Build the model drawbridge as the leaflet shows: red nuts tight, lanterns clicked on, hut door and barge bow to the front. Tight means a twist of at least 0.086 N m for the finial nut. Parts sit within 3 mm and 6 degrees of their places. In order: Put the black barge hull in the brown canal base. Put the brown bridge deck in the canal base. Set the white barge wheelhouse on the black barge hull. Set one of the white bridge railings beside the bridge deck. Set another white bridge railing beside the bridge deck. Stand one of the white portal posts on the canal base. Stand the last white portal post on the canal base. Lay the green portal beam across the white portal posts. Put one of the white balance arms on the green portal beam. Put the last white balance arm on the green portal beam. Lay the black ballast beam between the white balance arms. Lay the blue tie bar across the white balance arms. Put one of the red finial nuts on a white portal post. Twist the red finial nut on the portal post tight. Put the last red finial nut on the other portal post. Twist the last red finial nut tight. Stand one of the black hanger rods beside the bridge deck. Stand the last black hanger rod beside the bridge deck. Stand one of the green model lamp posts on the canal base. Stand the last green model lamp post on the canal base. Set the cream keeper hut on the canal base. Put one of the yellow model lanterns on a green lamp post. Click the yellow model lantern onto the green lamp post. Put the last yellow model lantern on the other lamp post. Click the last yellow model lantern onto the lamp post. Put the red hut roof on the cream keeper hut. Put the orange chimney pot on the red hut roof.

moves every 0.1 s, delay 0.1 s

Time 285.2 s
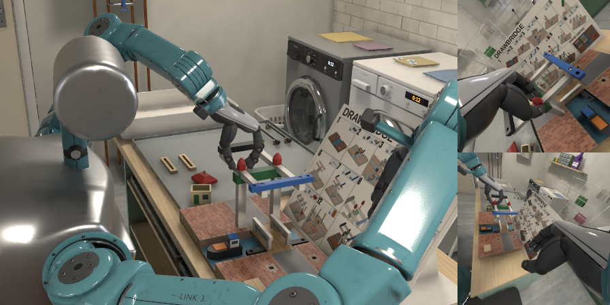C524 R554599427466593515541500591032t515523624i521570625m504570625e520599360 L508625521500600500408500460023t515472624i522434626m504435625e438571567

L501500499501448500500t500497500i500504499m500503500
L500500499501449500500t500496500i500506499m500504500
L500500500500456500500i500505500m500505500e523490467
L500501500500474501500t500496500i500504500m500505500
Li499498500m500505500
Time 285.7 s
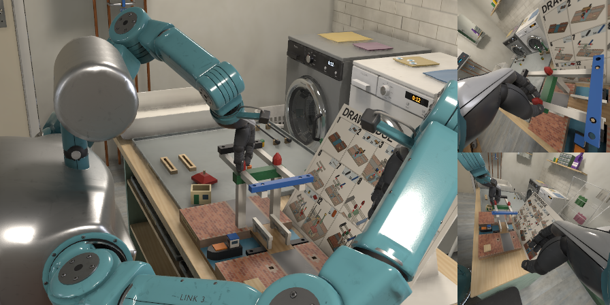C524 R554599426466593515541500591032t515523624i521570625m504570625e520599360 L509625521501600500477500403015t515469624i522439625m504438625e454565548

Lt500498500i499501500m501500500
L500501500500504500500t501493498i499505499m501501499
L500501500500517500500t501490497i500509498m501502498
L500501500500532500500t501491497i500508497m500503498
L499500500500543500500t500490497i500509497m500505498
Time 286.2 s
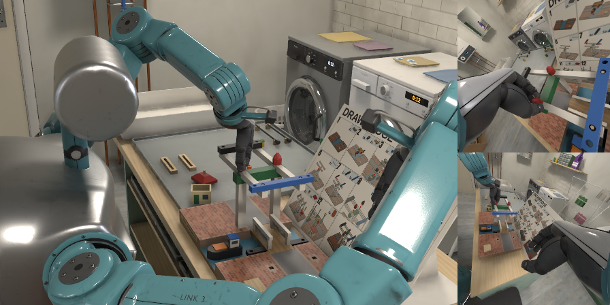C524 R554599426466593516541500591032t515523624i521570625m504570625e520599360 L509625520500600500474500403012t516467624i521440626m504440625e454565549

L499500500500550500500t500489497i499509497e471516538
L499500500499552500500t501487496i499510497
L499500500499553500500t501486496m500505499
L499500501500553500500t501486495e472533536
L499501501500552500500i499510496
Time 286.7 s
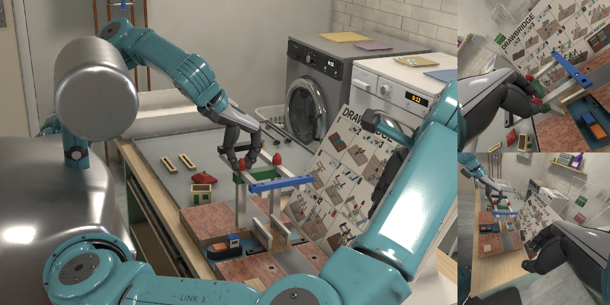C524 R554599427466593516541500591032t515523624i521570625m504570625e520599361 L509625520500600500408500461011t515466624i522441625m504441625e440576569

L499501500499552500500
L500501501499553500500e493529516
L500500502500553500500
L500500501500553500500
L501501501500553500500
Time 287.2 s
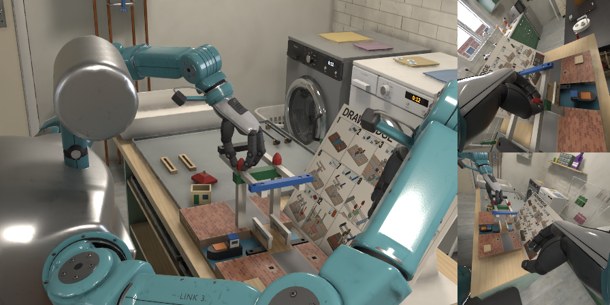C524 R554599427466593515541500591032t515523624i521570625m504570625e520599360 L508625521500600501417500556011t515466624i521441625m504441625e434591580

L501501501500553500500e532512492
L501500500500553501500
L501500500500553501500
L501501500500553500500e543502476
L501501500501553500500
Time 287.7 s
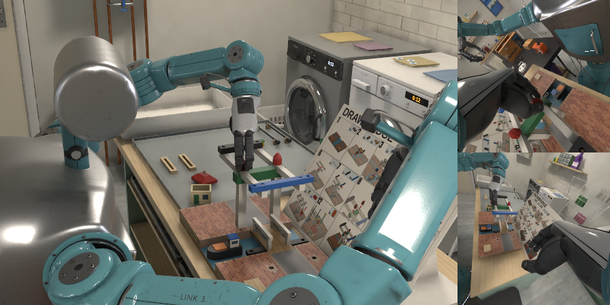C524 R554599427466593515541500591032t515523624i521570625m504570625e520599360 L508625521500600499501501600011t515466624i521441625m504441625e452599575

L501500500502553500500
L501501500502552500500e532486466
L501501499501546500500
L500501499502539500500e505446462
L500501500502537500500e499440455
